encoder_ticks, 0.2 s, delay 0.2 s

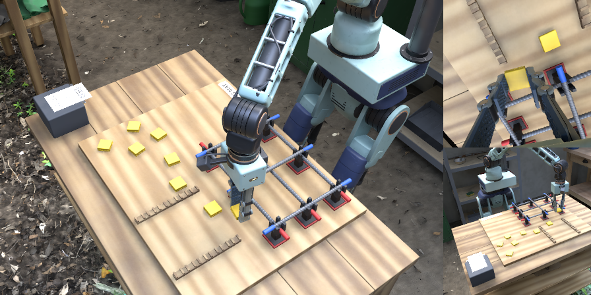R joints -17 50 10 71 -9 59 38, 601 234 958, 1 0 -100, -17 -99 0, 33. Torso joints 405. Base. Camera 1027 765 1893, -39 -55 -73, -82 57 0
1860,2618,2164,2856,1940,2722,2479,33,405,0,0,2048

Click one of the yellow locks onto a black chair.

1805,2572,2189,2900,1928,2732,2467,0,405,0,0,2048
